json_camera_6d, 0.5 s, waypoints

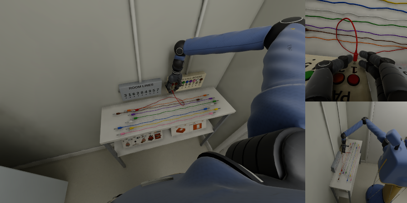R 172 -99 962, -1 63 78, -96 22 -19, 16, tips 0 -20 176, 15 18 177, -15 18 178. Base. Head -22 48. Camera 788, 0 -67 -75
{"arm": {"position": [0.172, -0.099, 0.962], "rotation": [0.291, 0.746, -0.600, -0.957, 0.221, -0.189], "gripper": 0.016, "thumb": [0.000, -0.020, 0.176], "index": [0.015, 0.018, 0.177], "middle": [-0.015, 0.018, 0.178]}, "base": [0.000, 0.000, 0.000], "head": [-0.384, 0.837]}

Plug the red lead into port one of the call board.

{"arm": {"position": [0.208, -0.060, 0.938], "rotation": [0.235, 0.795, -0.560, -0.968, 0.141, -0.207], "gripper": 0.018, "thumb": [0.000, -0.021, 0.177], "index": [0.015, 0.019, 0.177], "middle": [-0.015, 0.019, 0.178]}, "base": [0.000, 0.000, 0.001], "head": [-0.384, 0.837]}
